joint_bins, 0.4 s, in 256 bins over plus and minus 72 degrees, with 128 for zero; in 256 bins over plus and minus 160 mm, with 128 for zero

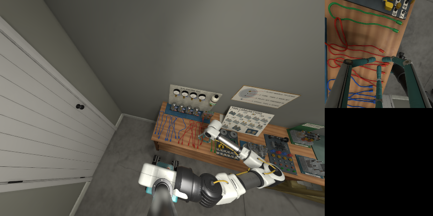R joints 63 69 -85 128 73 -82 -104, 406 -299 118, -8 0 -100, -96 28 8, 23, tips 0 -18 200, 15 9 200, -15 9 199. Torso joints 535. Base. Camera 39 6 1184, 49 13 -86, 25 -97 -1

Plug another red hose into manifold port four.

125 129 123 130 127 130 84 33 128 128 128 128 128 128 128 128 128 128 128 128 128
